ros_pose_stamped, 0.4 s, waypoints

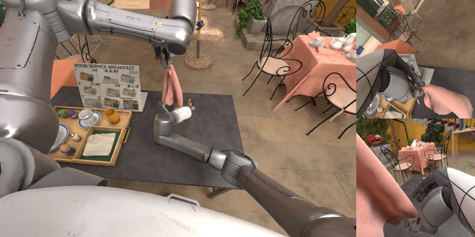R 621 122 971, 70 25 -67, 43 -90 11, 45, tips 14 20 134, 26 81 135, 7 81 135, -11 44 71. L 641 202 1224, -1 0 -100, -55 -83 1, 0, tips 17 -45 135, 28 -57 136, 6 -53 136, -11 -46 60. Base. Head 14 54. Camera 127 20 1575, 56 14 -82, 25 -97 0
right_pose: {position: {x: 0.6212, y: 0.1221, z: 0.9712}, orientation: {x: -0.886, y: -0.222, z: -0.405, w: 0.041}}
right_gripper: {position: 0.0447}
right_thumb: {thumb_x: 0.0136, thumb_y: 0.0201, thumb_z: 0.1339}
right_index: {index_x: 0.0255, index_y: 0.0809, index_z: 0.1355}
right_middle: {middle_x: 0.0068, middle_y: 0.0812, middle_z: 0.1354}
right_ring: {ring_x: -0.0109, ring_y: 0.0437, ring_z: 0.0711}
left_pose: {position: {x: 0.6410, y: 0.2022, z: 1.2238}, orientation: {x: 0.957, y: -0.289, z: -0.004, w: 0.002}}
left_gripper: {position: 0.0000}
left_thumb: {thumb_x: 0.0175, thumb_y: -0.0447, thumb_z: 0.1350}
left_index: {index_x: 0.0277, index_y: -0.0569, index_z: 0.1362}
left_middle: {middle_x: 0.0056, middle_y: -0.0526, middle_z: 0.1361}
left_ring: {ring_x: -0.0108, ring_y: -0.0464, ring_z: 0.0600}
base: {forward: 0.0000, left: 0.0000, turn_left: 0.000}
head: {pan: 0.251, tilt: 0.949}

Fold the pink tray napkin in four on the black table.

right_pose: {position: {x: 0.6104, y: 0.1163, z: 0.9778}, orientation: {x: -0.886, y: -0.223, z: -0.404, w: 0.041}}
right_gripper: {position: 0.0354}
right_thumb: {thumb_x: 0.0139, thumb_y: 0.0254, thumb_z: 0.1339}
right_index: {index_x: 0.0255, index_y: 0.0757, index_z: 0.1355}
right_middle: {middle_x: 0.0068, middle_y: 0.0773, middle_z: 0.1354}
right_ring: {ring_x: -0.0109, ring_y: 0.0437, ring_z: 0.0705}
left_pose: {position: {x: 0.6599, y: 0.2010, z: 1.2249}, orientation: {x: 0.959, y: -0.282, z: 0.001, w: 0.000}}
left_thumb: {thumb_x: 0.0204, thumb_y: -0.0721, thumb_z: 0.1231}
left_index: {index_x: 0.0219, index_y: -0.0421, index_z: 0.1303}
left_middle: {middle_x: 0.0051, middle_y: -0.0392, middle_z: 0.1282}
left_ring: {ring_x: -0.0108, ring_y: -0.0465, ring_z: 0.0601}
base: {forward: -0.0001, left: -0.0002, turn_left: 0.000}
